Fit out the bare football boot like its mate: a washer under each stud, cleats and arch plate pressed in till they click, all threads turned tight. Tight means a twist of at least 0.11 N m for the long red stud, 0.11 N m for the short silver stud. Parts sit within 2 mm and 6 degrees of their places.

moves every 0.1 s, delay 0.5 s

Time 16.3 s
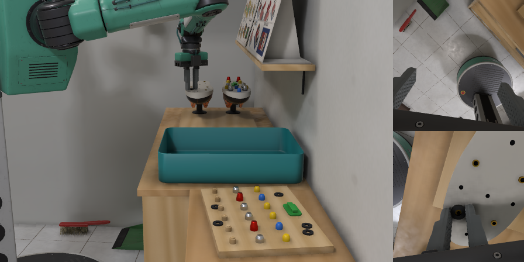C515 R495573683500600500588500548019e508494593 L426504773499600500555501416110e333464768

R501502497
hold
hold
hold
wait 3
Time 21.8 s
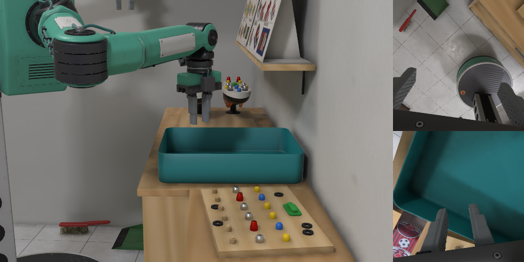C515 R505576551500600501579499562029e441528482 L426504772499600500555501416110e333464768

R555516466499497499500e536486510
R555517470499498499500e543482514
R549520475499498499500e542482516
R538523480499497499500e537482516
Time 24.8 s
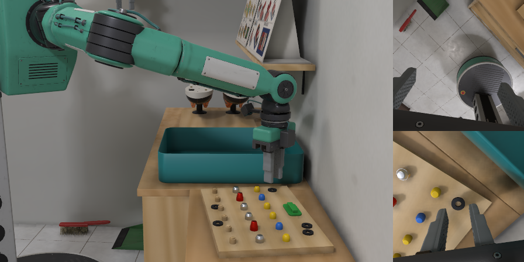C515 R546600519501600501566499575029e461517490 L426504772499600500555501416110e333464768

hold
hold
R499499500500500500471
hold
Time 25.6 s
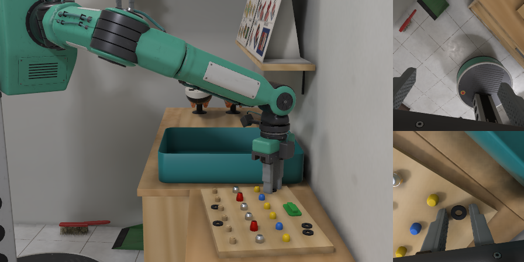C515 R546606519501600501566499575029e463517491 L426504772499600500555501416110e333464768

R499488501
R497475502
R489467506
R478465511
R467467518
R459473523
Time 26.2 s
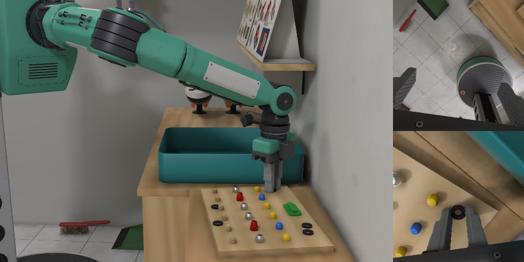C515 R546606519500600501566499575019e463517491 L426504772499600500555501416110e333464768

R455479526
R455482528e476505491
R457484533e484506495
R461485538e493503498
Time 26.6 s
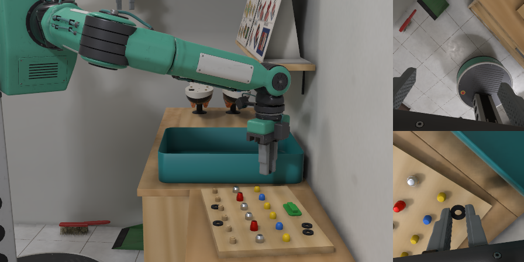C515 R541594522501600501566499575019e456518487 L426504772499600500555501416110e333464768

R468486544501500501500e503499500
R474488548e516497505
R481489552e528494509
R486490553
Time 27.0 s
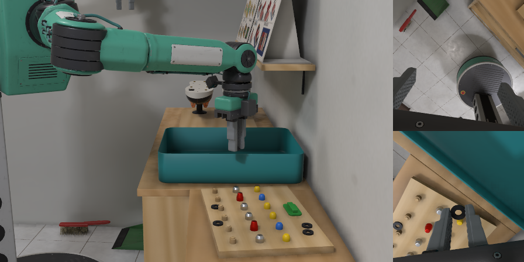C515 R520583534501600500566499575019e442521482 L426504772499600500555501416110e333464768

R490490554
R494490555
R497491555
R499492555
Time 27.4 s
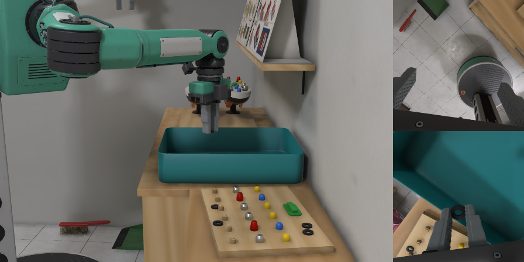C515 R508578551501600500566499575019e444521483 L426504772499600500555501416110e334464768

R501492555
R502492555e545483542
R502493554e542482547
R502492554e538483549
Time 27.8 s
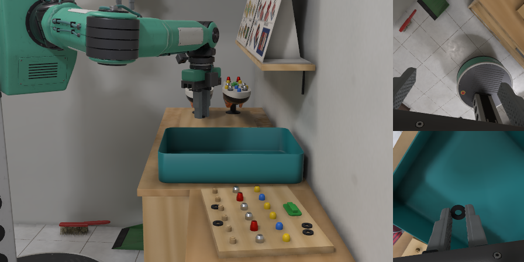C515 R504573578500600500566500575019e468514495 L426504772499600500555501416110e333464768

R502492554
R502492554
R502492554
R502492554
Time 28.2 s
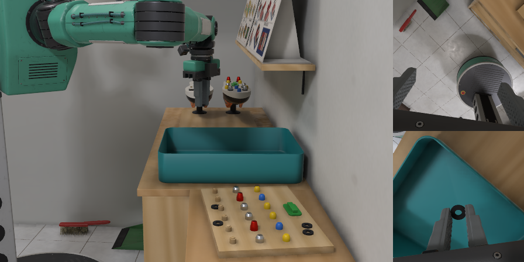C515 R504570599500600500566500575019e484508509 L426504772499600500555501416110e333464768

R502492553e518490555
R502492553e514491554
R502493554e511494555
R502493554e507494555
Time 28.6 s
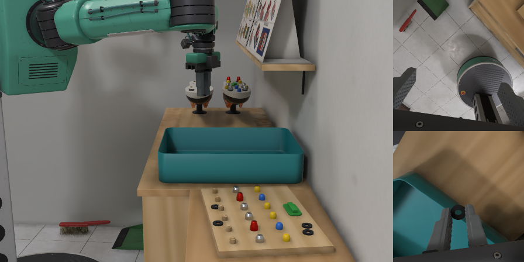C515 R506567627500600500566500575019e502501537 L426504772499600500555501416110e333464768

R502493553
R503495551
R502502545
R501510535
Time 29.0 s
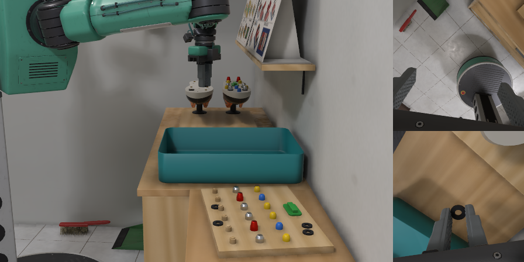C515 R507564651500600500566500575019e509497562 L426504772499600500555501416110e333464768

R501515519
R500516505
R500510498
hold
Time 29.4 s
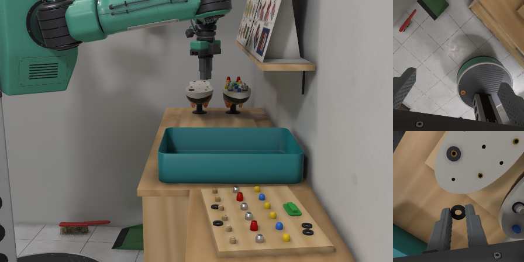C515 R508561675500600500566500575019e509496585 L426504773499600500555501416110e333464768

hold
hold
hold
hold
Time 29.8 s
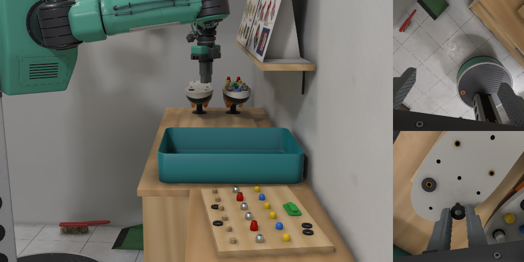C515 R508568683500600500566500575019e509500590 L426504773499600500555501416110e333464768

hold
R500500497
hold
hold
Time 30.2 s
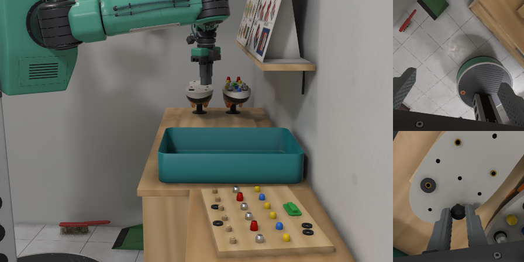C515 R508568683500600500566500575019e509500590 L426504773499600500555501416110e333464768

hold
R499505499
R499510499
R499510499
R500506499
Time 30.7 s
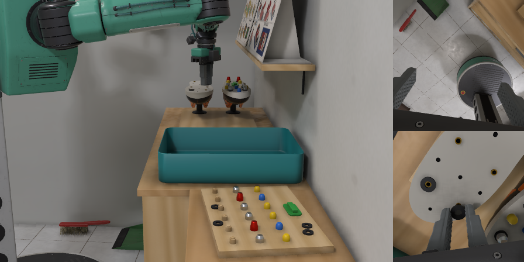C515 R508568682500600500566500575019e509500589 L426504773499600500555501416110e333464768

R500504499
hold
R499501499
hold
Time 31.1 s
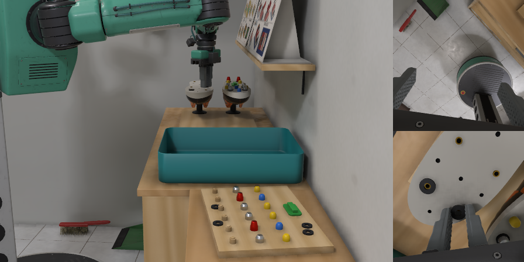C515 R508572682500600500566500575019e509502590 L426504773499600500555501416110e333464768

hold
R499500498500500500510
hold
hold
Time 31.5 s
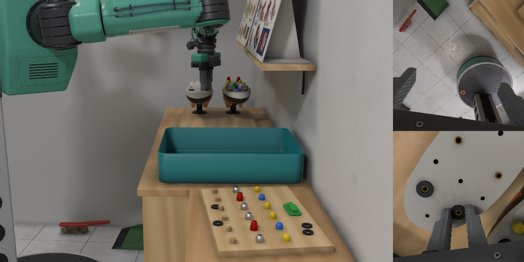C515 R508573683500600500566500575019e509502590 L426504772499600500555501416110e333464768

R500500499
hold
hold
R500486498
R500473495e499486495
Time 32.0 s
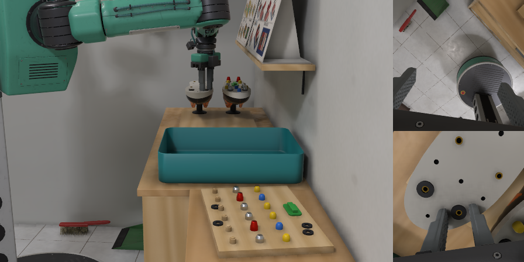C515 R508573682500600500566500575029e509502590 L426504773499600500555501416110e333464768

R500469479e500484481
R500475460500501500500e501488463
R501486445500502500500e500493449
R501496438500502500500
R500502435
R500505435500501500500
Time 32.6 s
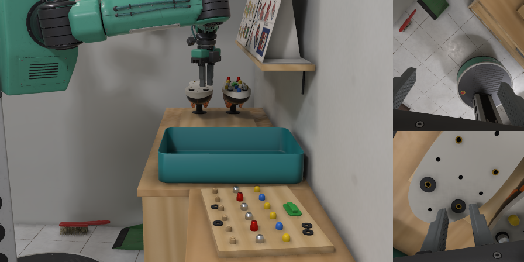C515 R508566681500600500566500575029e509498585 L426504773499600500555501416110e333464768

R500507435500502500500
R500507435499502500500e481509441
R500506435499502501500e476510441
R501506436e471511441
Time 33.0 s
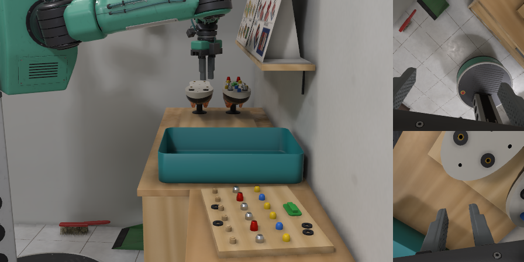C515 R509561657501600501568499574029e508497559 L426504772499600500555501416110e333464768

R501507435500502500500
R500506436
R500507435499502500500
R500507436
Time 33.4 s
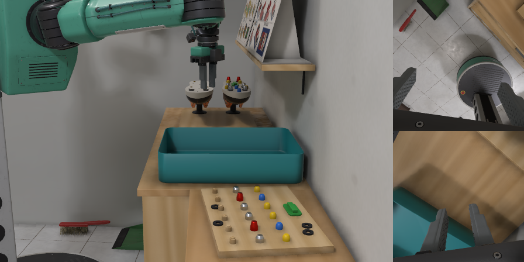C515 R509564628501600501569499572029e499501531 L426504772499600500555501416110e333464768

R500508436499501500500
R500509436499502500500
R500509436
R500510437499502500500e451516474
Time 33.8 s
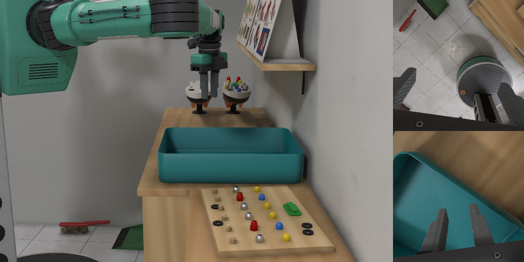C515 R510568599501600501571499570029e482509506 L426504772499600500555501416110e333464768

R500511437e452517479
R500512438500501500500
R500514438500502500500
R499515438499502500500e462509490
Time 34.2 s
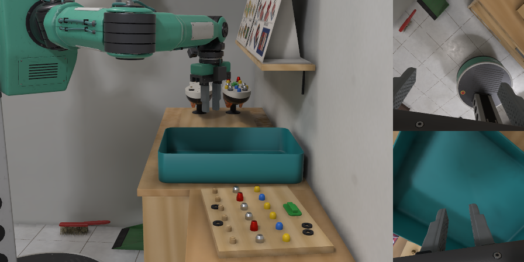C515 R511571574500600501573499568029e464515492 L426504772499600500555501416110e333464768

R500515438e467509493
R500515438499502500500e472506495
R500516438e478503497
R500518440500502500500e482503498
